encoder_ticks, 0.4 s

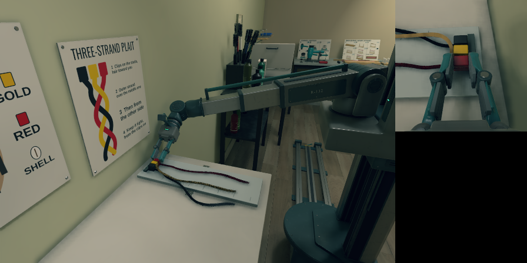R joints -20 80 137 137 61 -68 91, 729 445 819, 0 87 -50, 100 0 0, 21. Torso joints 567. Base. Camera 314 1060 1271, 34 -83 -43, -93 -37 -2
1819,2962,137,137,2746,1275,3087,21,567,0,0,2048

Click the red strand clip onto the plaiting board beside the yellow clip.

1818,2965,137,137,2740,1274,3092,33,567,0,0,2048
